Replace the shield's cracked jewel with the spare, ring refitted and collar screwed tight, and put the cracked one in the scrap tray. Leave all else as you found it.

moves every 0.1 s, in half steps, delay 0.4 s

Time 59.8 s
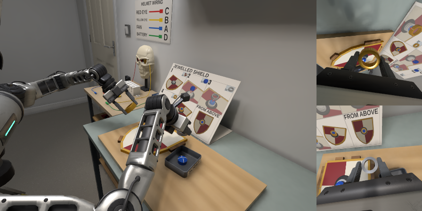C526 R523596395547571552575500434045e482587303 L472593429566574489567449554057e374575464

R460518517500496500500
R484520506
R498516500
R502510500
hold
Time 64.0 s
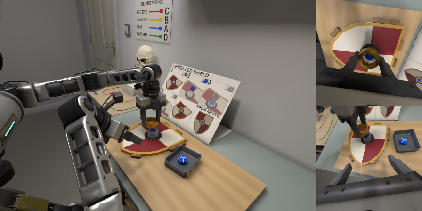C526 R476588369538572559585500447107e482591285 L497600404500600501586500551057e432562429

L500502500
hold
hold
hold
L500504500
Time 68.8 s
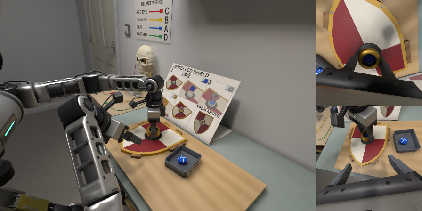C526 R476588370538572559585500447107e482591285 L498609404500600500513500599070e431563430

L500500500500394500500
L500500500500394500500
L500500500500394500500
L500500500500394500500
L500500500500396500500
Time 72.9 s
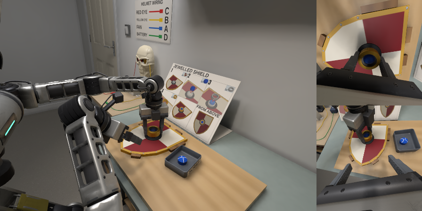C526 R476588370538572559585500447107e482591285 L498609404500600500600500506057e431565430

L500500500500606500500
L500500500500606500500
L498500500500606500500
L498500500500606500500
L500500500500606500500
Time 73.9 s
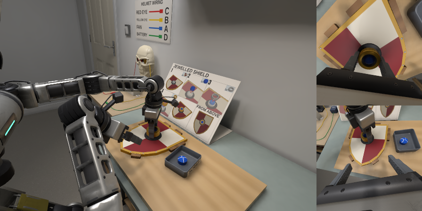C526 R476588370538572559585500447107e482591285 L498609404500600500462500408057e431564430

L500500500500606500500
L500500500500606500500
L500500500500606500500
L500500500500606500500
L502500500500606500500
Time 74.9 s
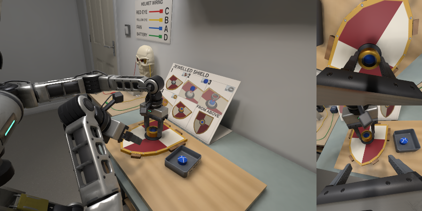C526 R476588370538572559585500447107e482591285 L498609404500600500441500581057e431563430

L500500500500560500500
L500500500500510500500
L500500500500456500500
L500500500500414500500
L500500500500396500500
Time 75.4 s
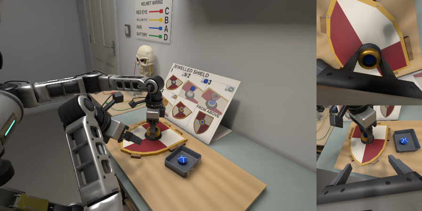C526 R476588370538572559585500447107e482591285 L498609404500600500513500599070e431563430

L500500500500394500500
L500500500500394500500
L500500500500394500500
L500500500500394500500
L500500500500396500500
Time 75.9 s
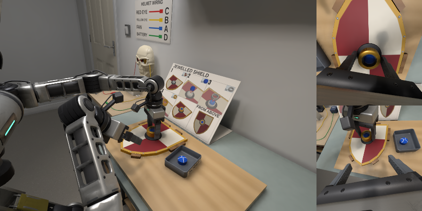C526 R476588370538572559585500447107e482591285 L498609404500600500435500576070e431563430

L500500500500396500500
L500500500500394498500
L500500500500394498500
L500500500500394500500
L500500500500394500500
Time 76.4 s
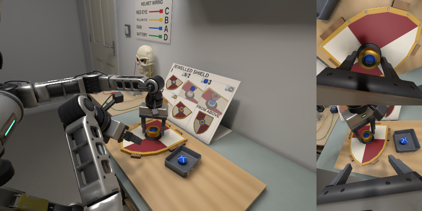C526 R476588370538572559585500447107e482591285 L498609404500600500401500486070e432563430

L500500500500394500500e502510498
L500500500500394500500
L500500500500394500500
L500498500500394500500
L500500500500396500500
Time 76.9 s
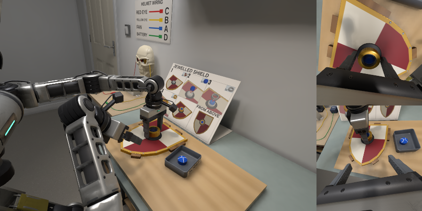C526 R476588370538572559585500447107e482591285 L498609404500600500460500408070e431564430

L500502500500396500500
L500500500500394500500
L500500500500394500500
L500500500500394500500
L500500500500394500500
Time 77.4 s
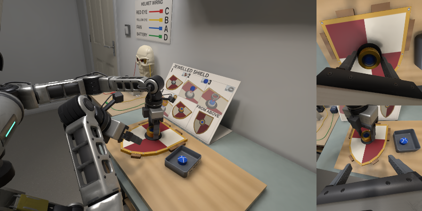C526 R476588370538572559585500447107e483591286 L498609404500600500547500412070e432565430

L500500500500394500500
L500500500500394500500
L500500500500394500500
L500500500500396500500
L500500500500402500460
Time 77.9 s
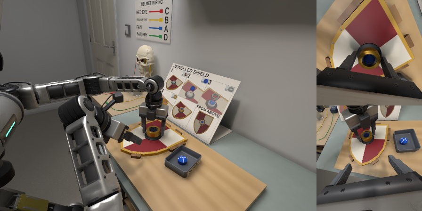C526 R476588370538572559585500447107e483591286 L498609404500600500600500494070e432565430

L500500500500440500460
L500500500500482500460
L500500500500500500490
L500500500500502500490
L500500500500502500490
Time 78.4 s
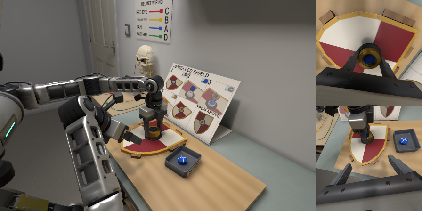C526 R476588370538572559585500447107e483591286 L498609404500600500569500572057e432566430

hold
hold
hold
L500502500500544500500
L500502500500590500500
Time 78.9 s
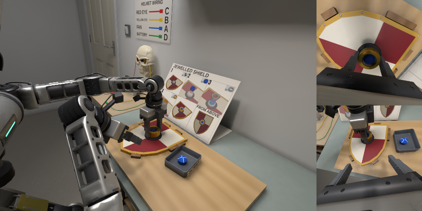C526 R476588370538572559585500447107e483591286 L498609404500600500570500572057e432566430

L500502500500604500500
L500502500500606500500
L500502500500606500500
L500502500500606500500
L500502500500606500500
L500502500500606500500
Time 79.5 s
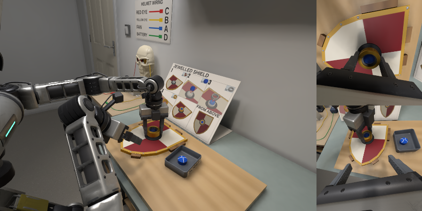C526 R476588370538572559585500447107e483591286 L498609404500600500600500506057e431565430

L500502500500606500500
L498502500500606500500
L498502500500606500500
L500502500500606500500
L500502500500606500500
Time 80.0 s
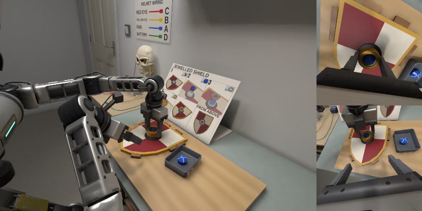C526 R476588369538572559585500447107e483591286 L498609404500600500558500419057e431565430

L500502500500606500500
L500502500500606500500
L500502500500606500500
L500502500500606500500
L500502500500606500500
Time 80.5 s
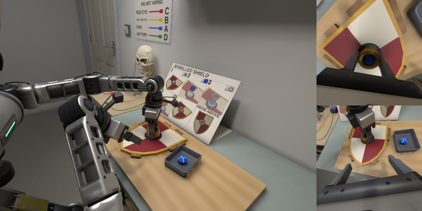C526 R476588369538572559585500447107e483591286 L498609404500600500462500408057e431564430

L500502500500606500500
L500502500500606498500
L500502500500606498500
L500502500500606500500
L500502500500604500500
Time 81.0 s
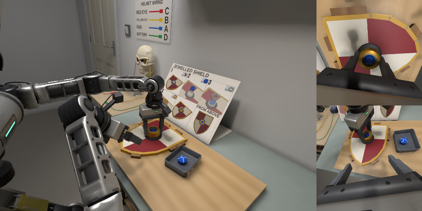C526 R476588369538572559585500447107e483591286 L498609404500600500401500484057e432564430

L500502500500604500500
L500502500500606500500
L500500500500606500500
L500500500500606500500
L500500500500598500513
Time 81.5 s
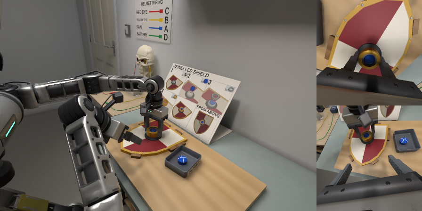C526 R476588370538572559585500447107e483591286 L498609404500600500433500574057e431564430

L500500500500560500500
L500500500500510500500
L500500500500456500500
L500500500500414500500
L500500500500396500500
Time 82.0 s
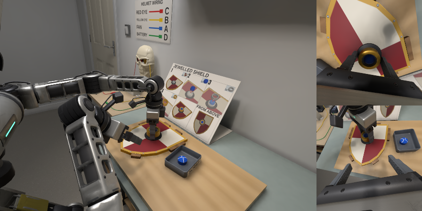C526 R476588370538572559585500447107e483591286 L498609404500600500513500599070e431563430

L500500500500394500500
L500500500500394500500
L500500500500394500500
L500500500500394500500
L500500500500394500500
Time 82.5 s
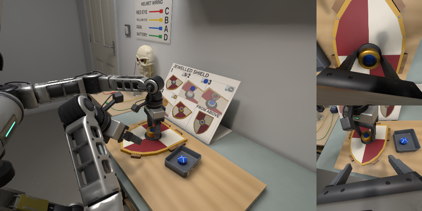C526 R476588370538572559585500447107e483591286 L498609404500600500435500576070e431564430

L500500500500396500500
L500502500500396498500
L500502500500394498500
L500500500500394500500
L500500500500394500500
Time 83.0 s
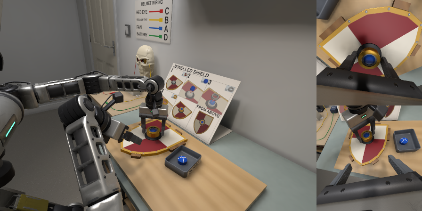C526 R476588370538572559585500447107e483591286 L498609404500600500401500486070e432564430

L500500500500394500500
L500500500500394500500
L500500500500394500500
L500500500500394500500
L500500500500396500500
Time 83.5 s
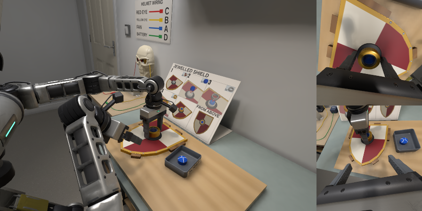C526 R476588370538572559585500447107e483591286 L498609404500600500460500408070e431564430

L500500500500396500500
L500500500500394500500
L500500500500394500500e500510500
L500500500500394500500
R500500500 L500500500500394500500
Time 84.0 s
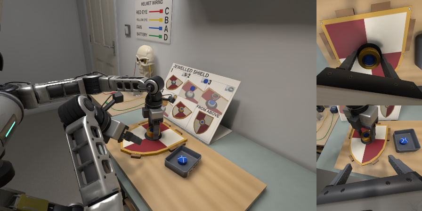C526 R476588370538572559585500447107e483591286 L498609404500600500556500417070e431564430

L500500500500394500500
L500500500500394500500
L500500500500394500500
L500500500500396500500
L500500500500402502460
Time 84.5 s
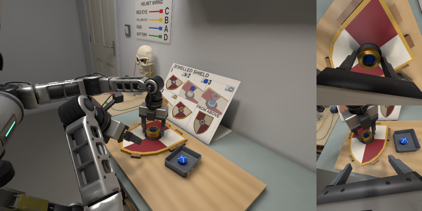C526 R476588370538572559585500447107e483591286 L498609404500600500600500494070e431566430

L500500500500440500460
L500500500500482500460
hold
L500500500500502500500
hold
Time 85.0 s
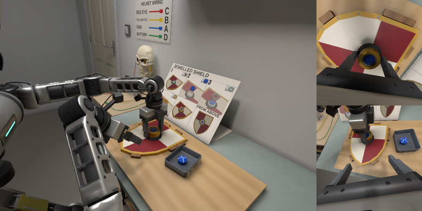C526 R476588369538572559585500447107e483591286 L498609404500600500570500572070e432566430

L500500500500500500460
L500500500500500500490
L500500500500500500490
L500500500500500500490
hold
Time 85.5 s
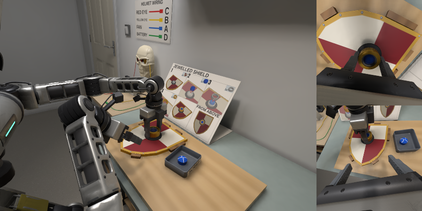C526 R476588370538572559585500447107e483591286 L498609404500600500570500572057e432566430

hold
L500500500500546500500
L500500500500592500500
L500500500500608500500
L500500500500608500500
L500500500500608500500
L500500500500610500500
L500500500500610500500
L500500500500608500500
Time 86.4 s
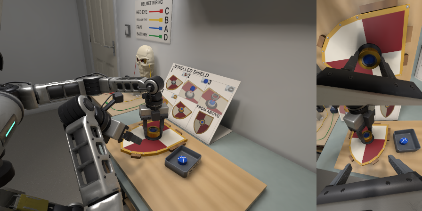C526 R476588370538572559585500447107e483591286 L498609404500600500600500504057e432566430

L500500500500608500500
L500500500500608500500
L500500500500610500500
L500500500500610500500
L500500500500608500500
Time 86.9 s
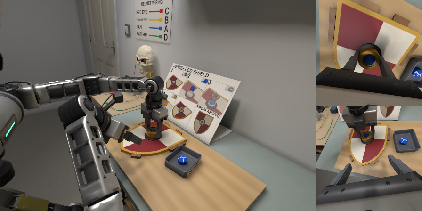C526 R476588370538572559585500447107e483591286 L498609404500600500545500411057e431565430

L500500500500608500500
L500500500500608500500
L500500500500612500500
L500500500500616498500
L500500500500610500500
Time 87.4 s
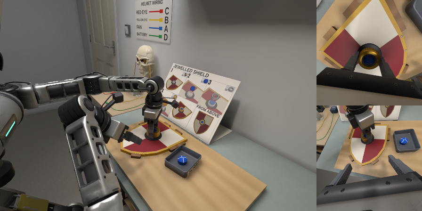C526 R476588370538572559585500447107e483591286 L498609404500600500457500410058e431565430

L498500504500582500500
L500500500500556500500
L500500500500542500490
L500500500500540500490
L502500500500542500490
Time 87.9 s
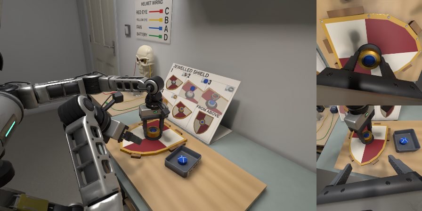C526 R476588369538572559585500447107e483591286 L498609404500600500402500482057e431564430

L502500500500546500500
L500500500500570500500
L500500500500592500500
L500500498500586500500
L502500500500568500500
